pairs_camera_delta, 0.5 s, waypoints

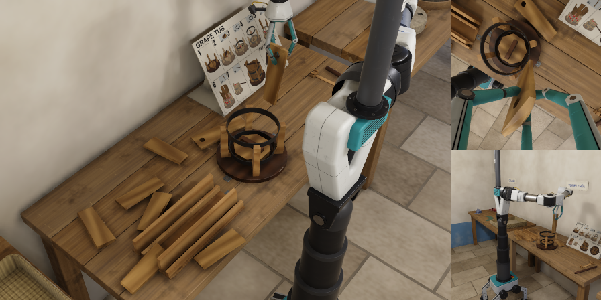R 168 -289 1846, 4 80 60, 62 -49 61, 7, tips 0 -16 197, 3 5 198, -5 5 198. Base. Camera 1459, 0 -70 -71

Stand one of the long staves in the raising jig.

position x=-14 y=+35 z=+12 rotation rx=-0.7 ry=-0.7 rz=-2.9 grip=+4 thumb thumb_x=+0 thumb_y=+17 thumb_z=-6 index index_x=-19 index_y=-14 index_z=-10 middle middle_x=+20 middle_y=-13 middle_z=-11 | base forward=+0 left=+0 turn_left=+0.0
